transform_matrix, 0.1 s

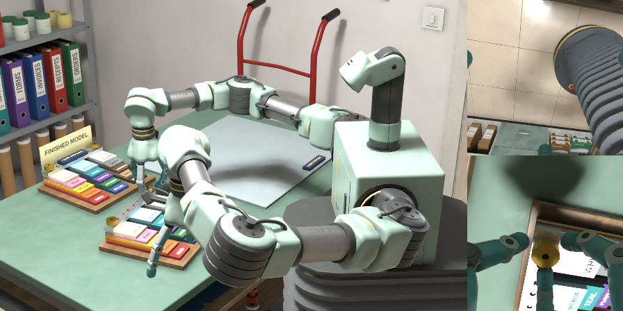R 559 -397 924, 0 0 -100, -74 68 0, 36, tips 0 -26 146, 23 13 146, -23 13 146. L 428 150 1049, 0 0 -100, 0 -100 0, 142, tips 0 82 147, 71 -41 147, -71 -41 147. Base. Camera 369 1353 1840, -2 -90 -43, -100 3 -1
right matrix: -0.678 -0.735 -0.004 0.559 -0.735 0.678 -0.003 -0.397 0.004 0.001 -1.000 0.924; gripper: 0.036; thumb: 0.000 -0.026 0.146; index: 0.023 0.013 0.146; middle: -0.023 0.013 0.146
left matrix: 1.000 0.001 -0.002 0.428 0.001 -1.000 0.001 0.150 -0.002 -0.001 -1.000 1.049; gripper: 0.142; thumb: 0.000 0.082 0.147; index: 0.071 -0.041 0.147; middle: -0.071 -0.041 0.147
base: 0.000 0.000 0.000

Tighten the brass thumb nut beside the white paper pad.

right matrix: -0.104 -0.995 0.000 0.559 -0.995 0.104 0.000 -0.397 0.000 0.000 -1.000 0.924; index: 0.022 0.012 0.146; middle: -0.022 0.013 0.146
left matrix: 1.000 0.001 -0.002 0.428 0.001 -1.000 0.000 0.150 -0.002 0.000 -1.000 1.049
